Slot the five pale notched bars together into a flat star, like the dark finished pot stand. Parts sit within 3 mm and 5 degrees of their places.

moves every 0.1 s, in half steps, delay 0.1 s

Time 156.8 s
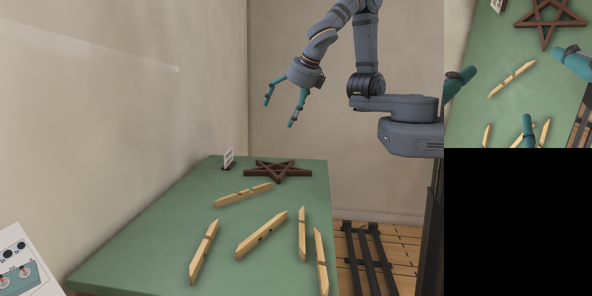C513 R553542551469586541576497565128e618450551

hold
B500502501
B500508503
B500517505
B500526508
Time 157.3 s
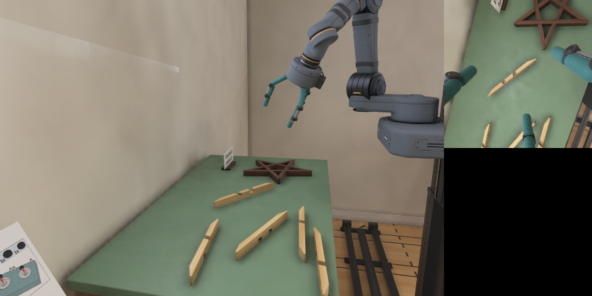C513 R553542549469586540576497565128e617450549

B500534511
B501540514
B502547516
B502554518
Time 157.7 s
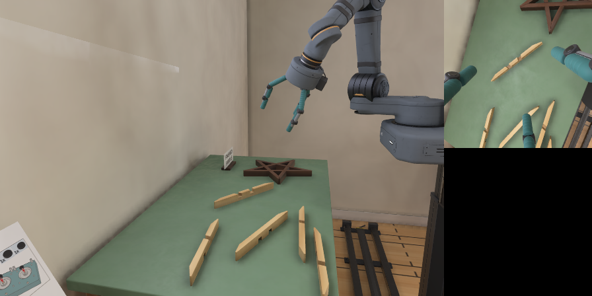C513 R548542529467586539573497568128e613450534

B503559520
B504563521
B505566522
B507569523
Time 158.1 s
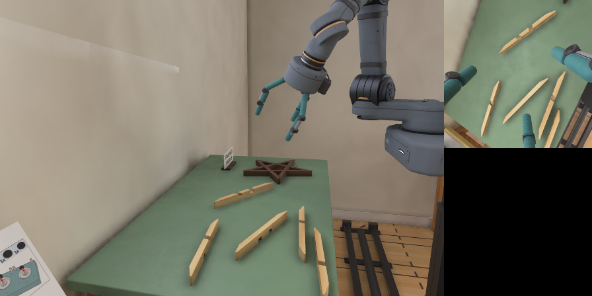C513 R540542492465586537569497573128e604450499

B508571524
B509571524
B511570524
B512568523
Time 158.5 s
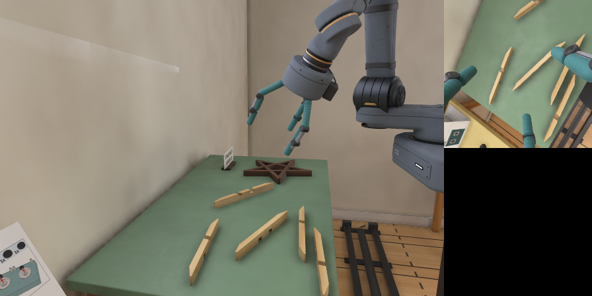C513 R532542453462586535563496577128e595450465

B512566522
B512561521
B512556520
B512551518
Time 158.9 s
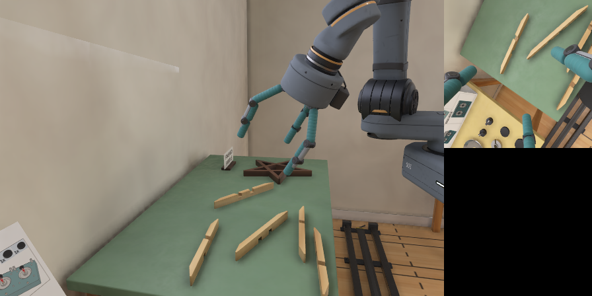C513 R525542419460586532558496581128e588450435

B512545515
B511539513
B509532511
B507524508
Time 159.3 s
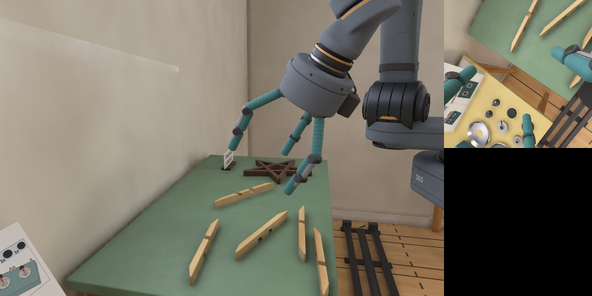C513 R521542397459586531555496584128e583450415

B504515505
B502507503
hold
hold
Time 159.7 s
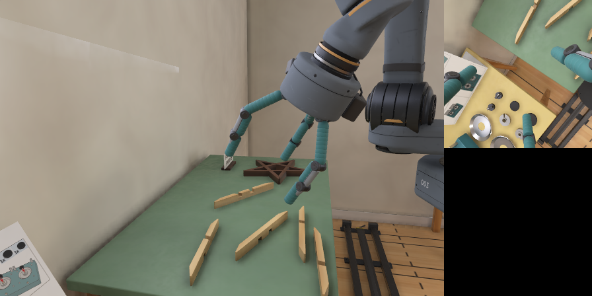C513 R520542391459586530554496584128e581450410

hold
hold
hold
hold
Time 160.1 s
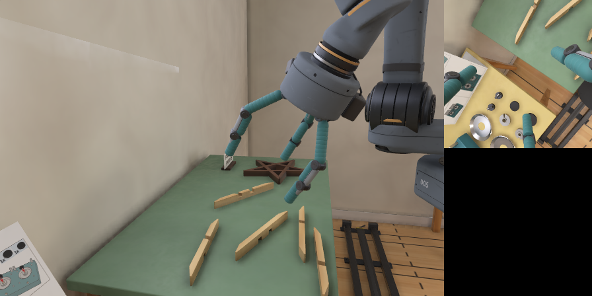C513 R520542392459586530554497584128e582450411

hold
hold
R502502498
R507510495497500495500
R512518492495500493500
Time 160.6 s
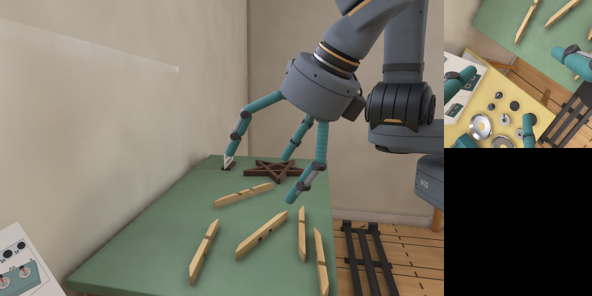C513 R521543391460587529554497584128e581450410

R517524489494502490500
R524530485491502486500
R529536480487502483500
R534540475484502482500
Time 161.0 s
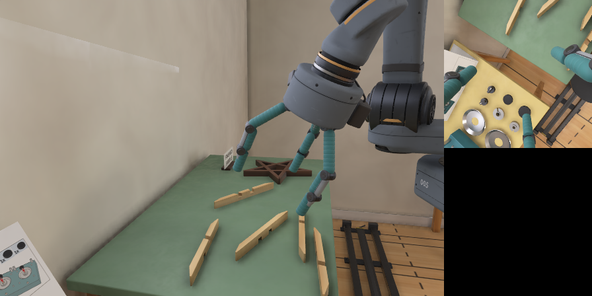C513 R525550388468592524555497584128e580450409

R538542469480504481500
R539544464478506481500
R538544457474508480500
R533542452472512479500
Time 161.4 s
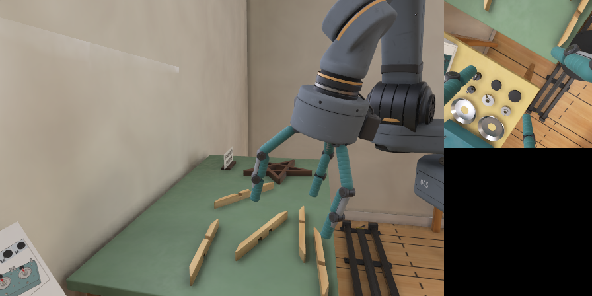C513 R533559380482598510558502581128e578451408

R526538448469514483500
R518534447468518487500
R507530448468522489500
R492526453467526493500
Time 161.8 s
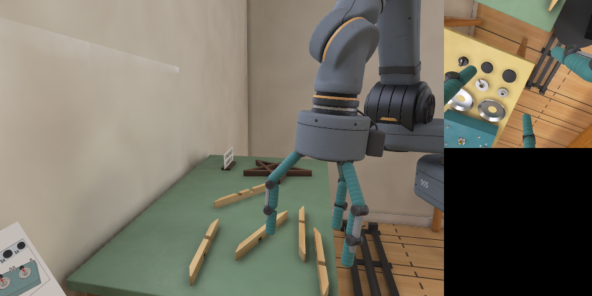C513 R537566370491599493568511573128e575452407

R476524460468532497500
R461522473471536502500
R447522488476540507500
R435522508481544510500
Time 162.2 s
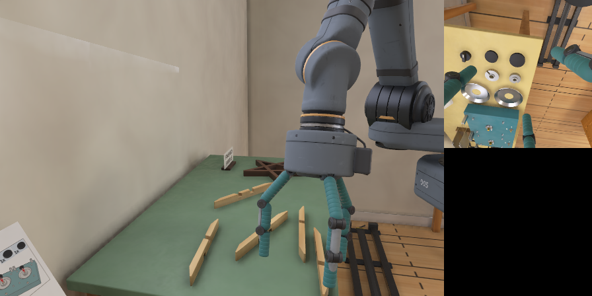C513 R529572363486595473585525546128e568456407

R428524531489546512500e476516505
R424528557495550515500e477512503
R427530580503552515500
R437534609511552515500
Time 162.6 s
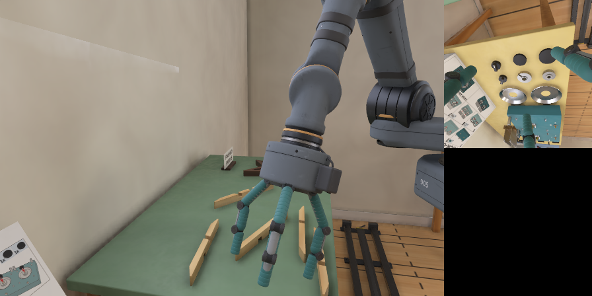C513 R514578374468592478593535512128e563459408

R451534626517552514500e481522510
R470534643525552510500e480522508
R492530656530550505500e478520507
R511526660533548501500e479520510
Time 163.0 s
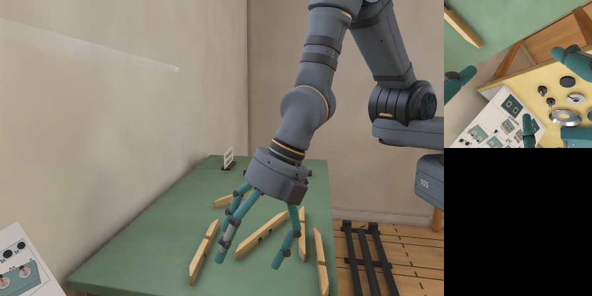C513 R507585404459591507590541484128e558464410

R532522659535546498500e480520508
R552516655538544494500e479522503
R566508646539542490500e481522504
R579500632538538488500e485522505
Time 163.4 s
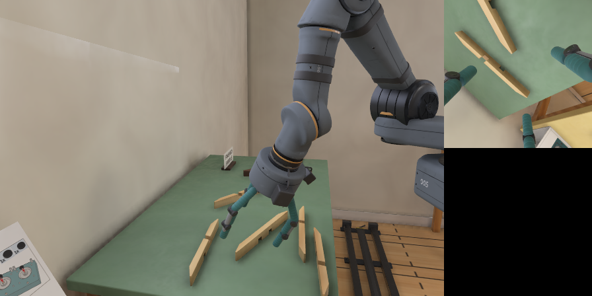C513 R518589436471586541583544467128e554468413

R585494615534534483500e481520504
R588488602533532483500e483516504
R586486585529530482500e486518507
R583484570525526481500e488518508
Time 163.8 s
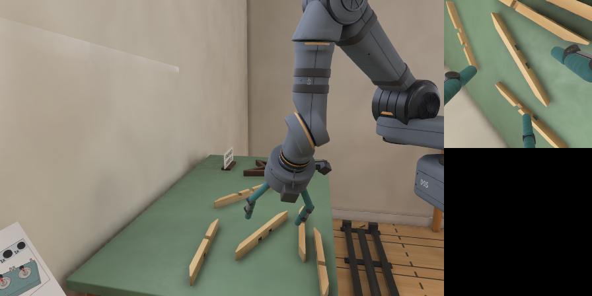C513 R534587456490578562580543459128e552471415

R576482556522522482500e487514503
R566482543518518484500e489514504
R553484530515514487500e492510500
R540488521510512490500
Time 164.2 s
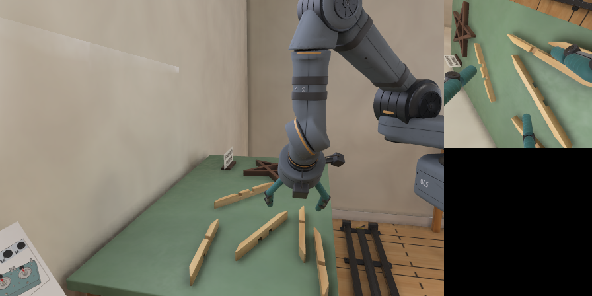C513 R549583467509569572579539452128e551473417

R528492514508508493500
R513496507
hold
R500500500500502498500
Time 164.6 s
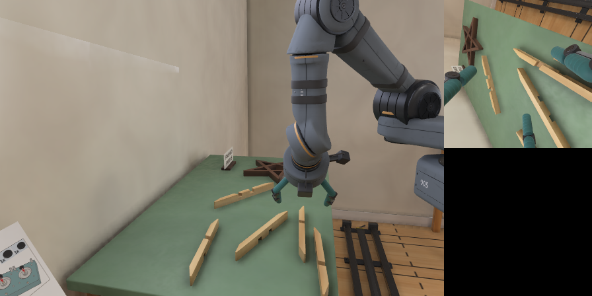C513 R554582469515565574578538451128e549475417

hold
R500500500500500500500
R500502500500500500460
R502506502500500500460
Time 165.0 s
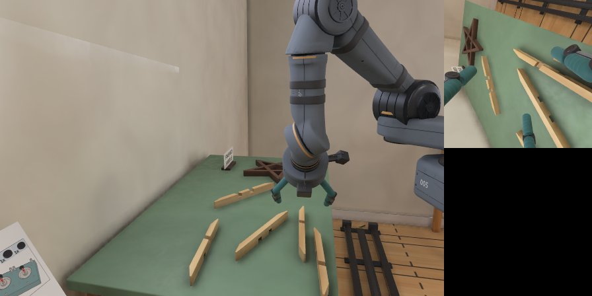C513 R554582469516565574578538450128e549475417

R503516507500500500460
R504532511500500500460
R505546515500500500460
R506556520500500500460
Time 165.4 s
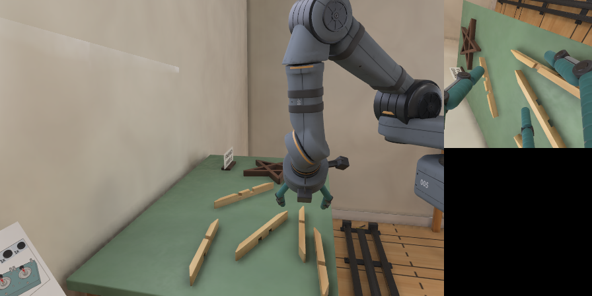C513 R555588472516564575578538450099e545481417

R506560518498500502460
R505556515498500502460
R504546511498500502460
R501532506500500500461
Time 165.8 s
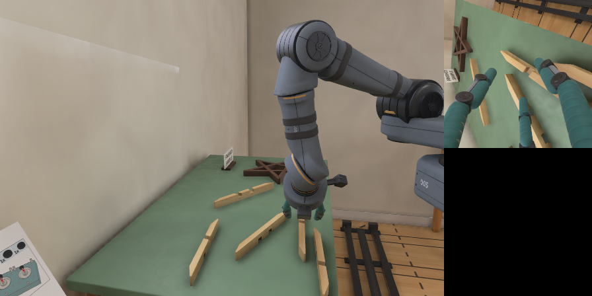C513 R556600475517565574577538450063e540493419

R500518502500500500500
hold
R500502500
hold
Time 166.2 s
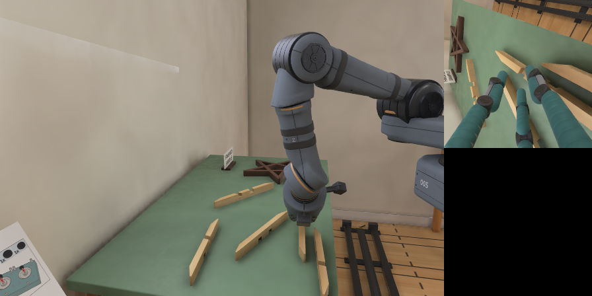C513 R556602476517565574577538450033e539496419

Re513496507
hold
hold
R501508504
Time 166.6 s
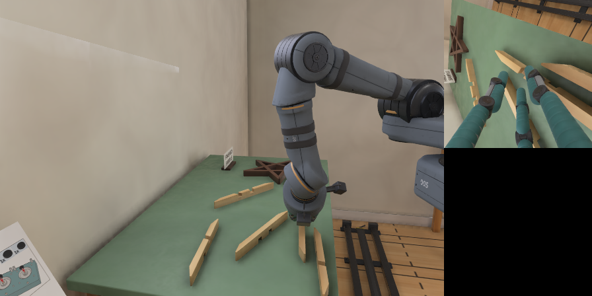C513 R556602476517565574577538450033e540495419

R499520506
R500530510e500526508
R500532510
R502526509
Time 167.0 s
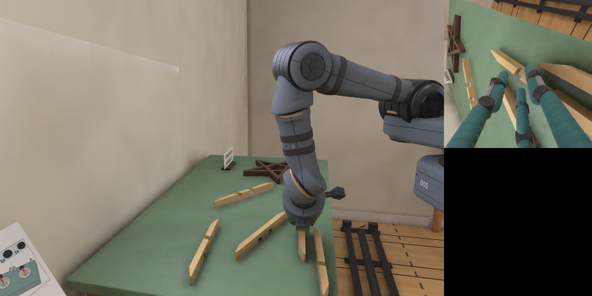C513 R556607477517565574577538449033e540499420

R501518506
R500510502
R500504500
hold
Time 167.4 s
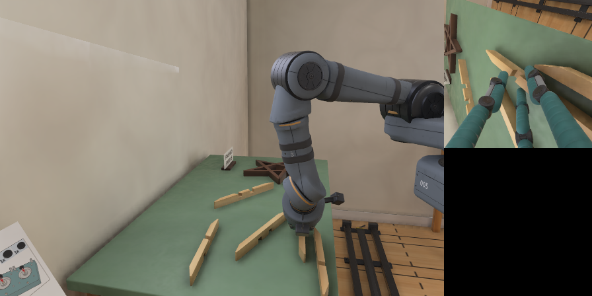C513 R556610478517565574577538450033e539504421

R500500500500498500467
hold
hold
hold
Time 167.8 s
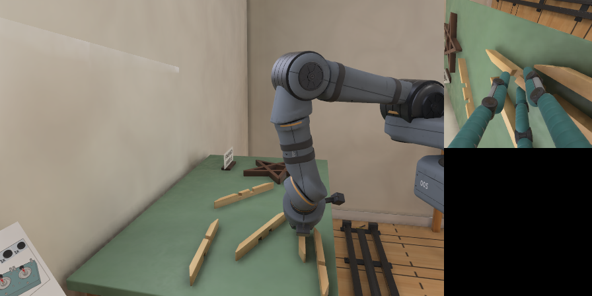C513 R556610478516565575578538450020e539504421

hold
hold
R500498500
R500490500
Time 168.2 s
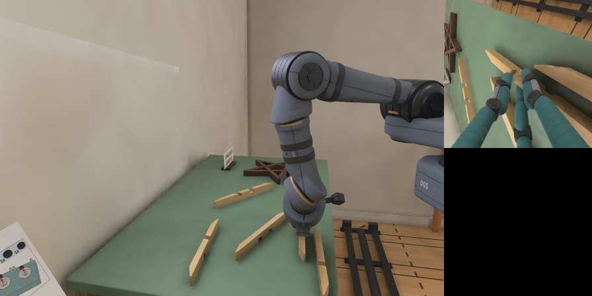C513 R556611478516565575578538450019e539504421

R500480500
R500466500
R502454500500502500500
R500456500
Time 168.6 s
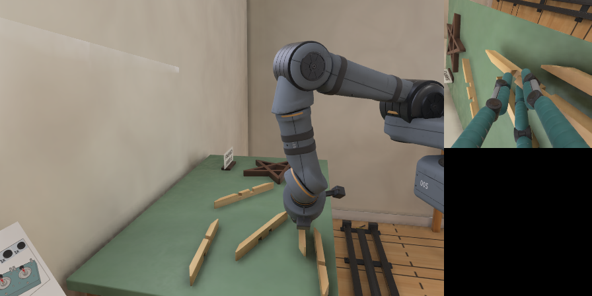C513 R556604478516565574578538450019e541496422

R500470500
R500486500
R500496500
hold
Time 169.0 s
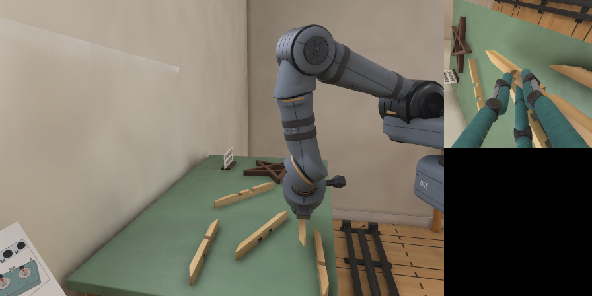C513 R556600478516565574578538450019e541492422

hold
R496492509500498500500
R488484524500494500500
R478482552500490500500
R468484579500484500500
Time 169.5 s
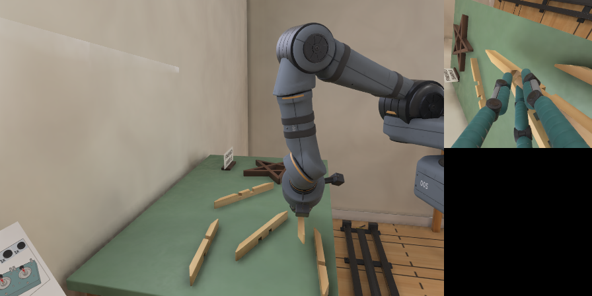C513 R555597482515565575579538452019e543490428

R459488600500480502500
R455490611502478502500e544492604
R452492616502476502500e553502604
R450494616502474502500
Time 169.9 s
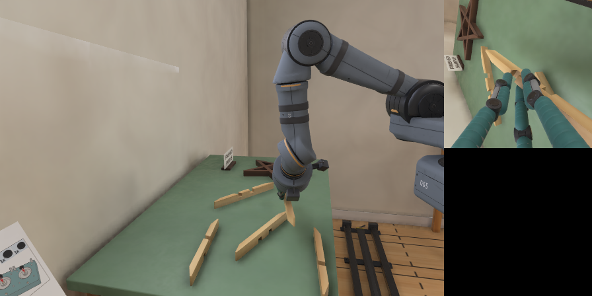C513 R547596500506565575584537461019e548488444

R450498616500474502500
R447500617500474502500
R449502618502474502500
R452504616502476502500e541522583
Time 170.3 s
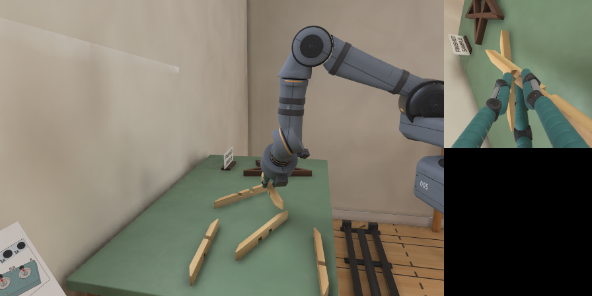C513 R536595529491565575590538478019e558490470

R452508612500476502500e540528579
R453512608500476502500e539534572
R458518595500478502500
R466518580502480502500
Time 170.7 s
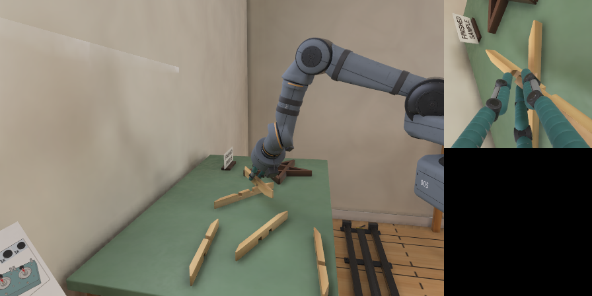C513 R526598553479565573592538493019e564498485

R476520552502486502500
R486520526500492500500e497526522
R492514508500496500500e496512509
Re493504505
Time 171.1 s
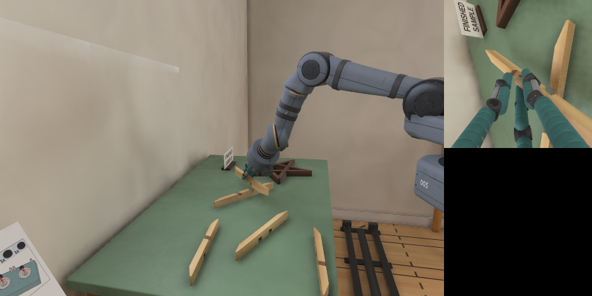C513 R522602563472565571592538501019e565503491

hold
hold
hold
R498504498
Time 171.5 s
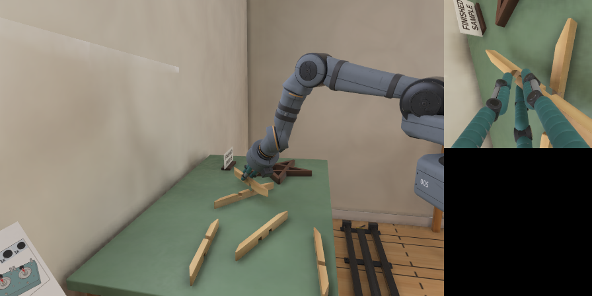C513 R522603563472565571592539501019e565503491

R497508497
R496510499500502500500
R498510500
R500510500
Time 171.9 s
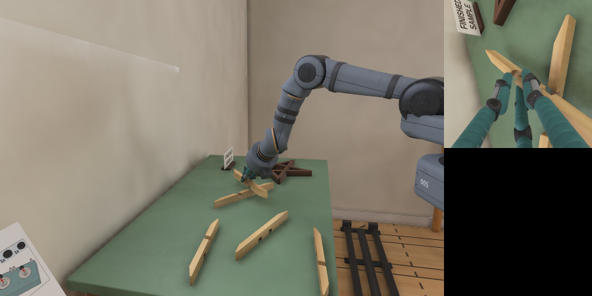C513 R521604562473565571592539500019e564505491

R500510500
R500510500
R500510500
R500508500
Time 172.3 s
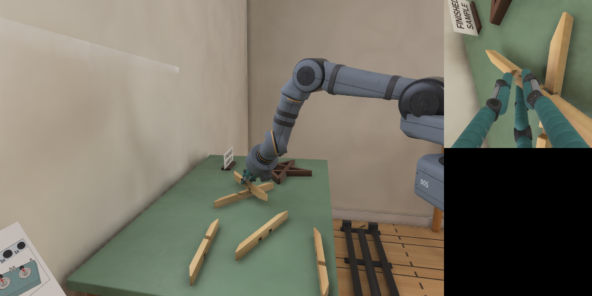C513 R521607562473565571592538500019e563507491

R500508500
R500510498
R500510498
R500510500
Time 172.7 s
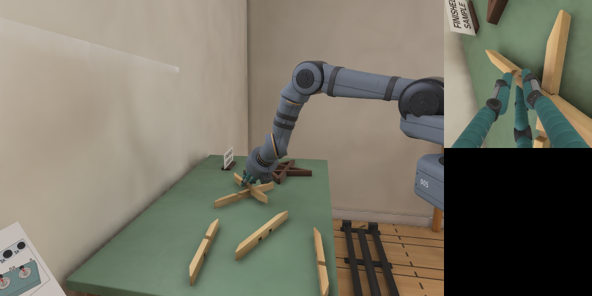C513 R521609562473565571592538500019e563508491

R500508500
R500508500
R500510500
R500510500
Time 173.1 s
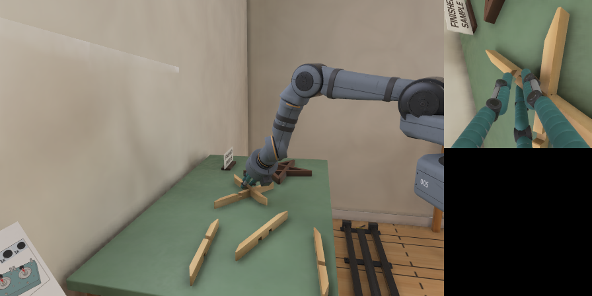C513 R521611562473565571592539500019e563510491

hold
hold
R500504500500500500510
R500504500500500500509
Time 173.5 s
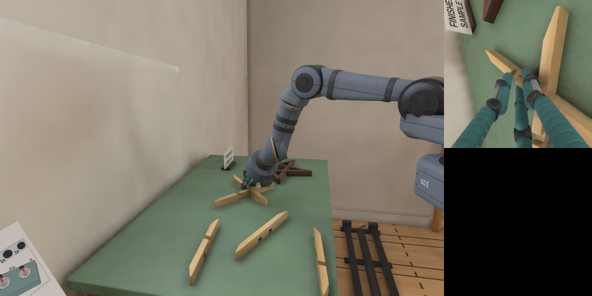C513 R521611562473565571592539500019e562511491

hold
hold
R500496498
R500490500
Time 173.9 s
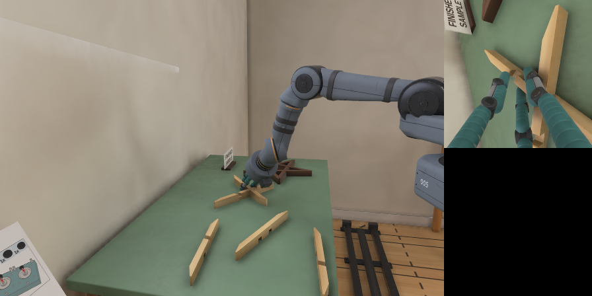C513 R521612562473565571592539500028e562512491

R500482500
R502472500
R499464494
R492458474500504500500e497462475
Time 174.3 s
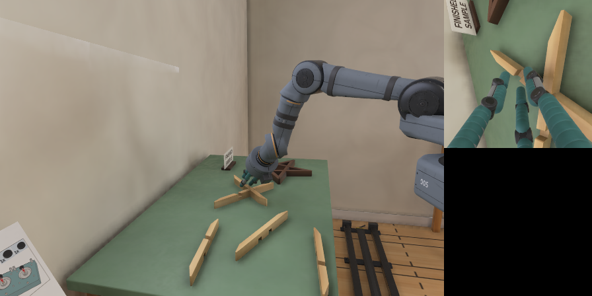C513 R521606562473565571592539500028e563506491

R482456445500508500524e479454454
R472460412500512500500
R463470389500516500500
R460478376500520498500
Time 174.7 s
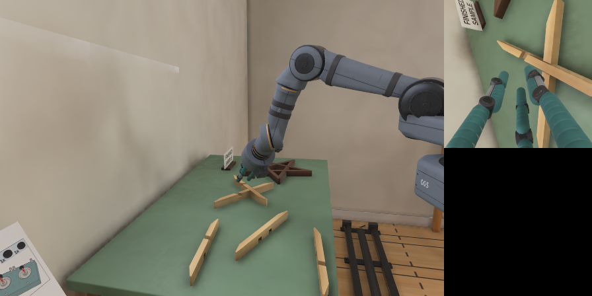C513 R516597545477565572592540493040e555496478

R460486374500520498500
R462490375500520498500
R462494375500520498500e433496395
R463496373500520498500e440502392
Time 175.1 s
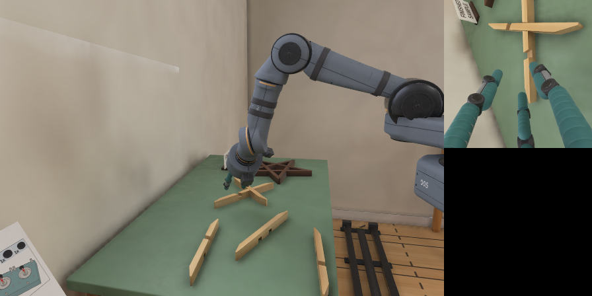C513 R507595519488565575590539480052e540493457

R462500375500520498500
R460502374500520498500
R460504374500520498500
R462506375500518498500
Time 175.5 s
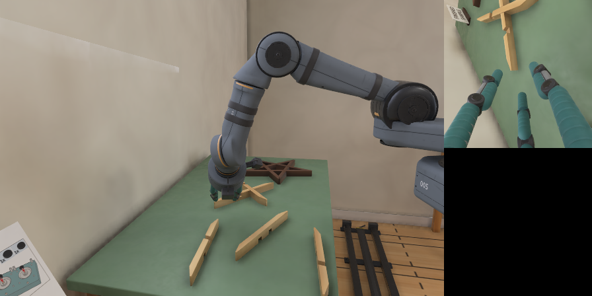C513 R500594496497565576587539470052e531493440

R464508375500518498500
R463514379500518500500e465542408
R464518385500518500500e470550415
R470522403500516500500e473550426
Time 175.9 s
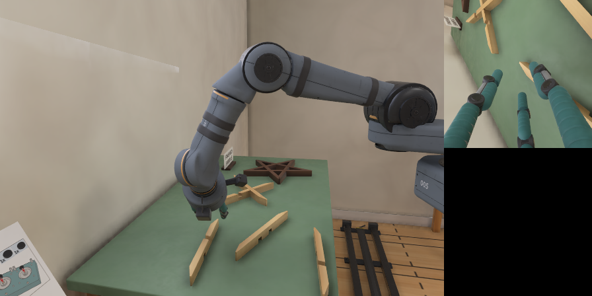C513 R492597470508565575582538458052e521499419

R479526428500512500500e478550444
R487526458500506500500e487542468
R493522484500502500500
R498512498
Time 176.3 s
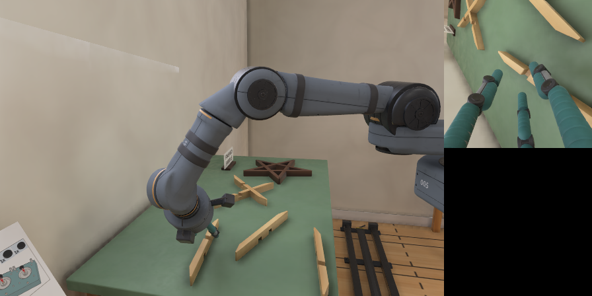C513 R487602456515565575579538452052e517510407

hold
R498500500500500502500
hold
hold
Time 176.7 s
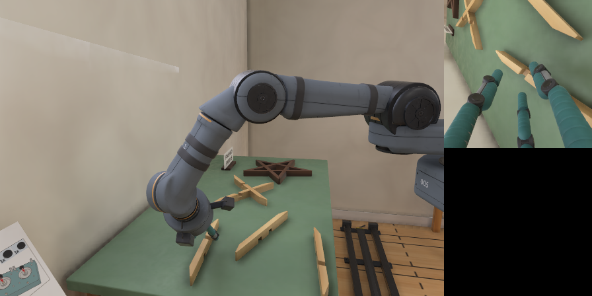C513 R487603456514565575579538452052e516512406

R500500500
R500500500500500500496
R500506500
R499516504500500500486
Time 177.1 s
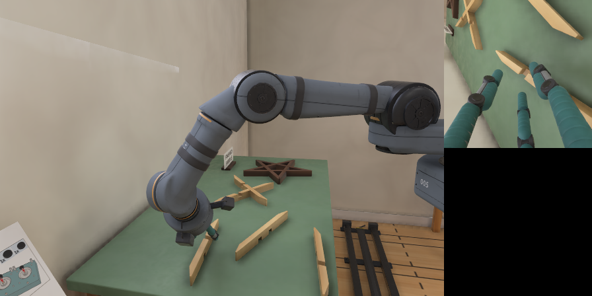C513 R487603456514565575579538452048e516512406

R499526506
R498532508
R498528508500500500500
R501522506
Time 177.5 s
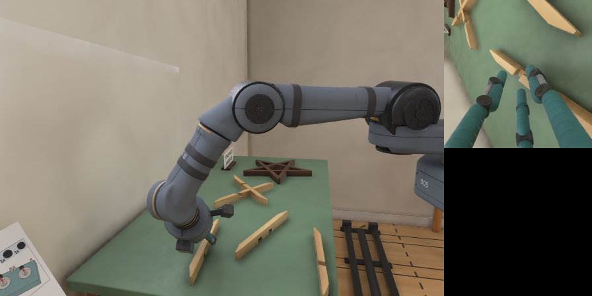C513 R487609458515565575579538451038e516518407

R502512502
R500504500
hold
R500500500500500500462
hold
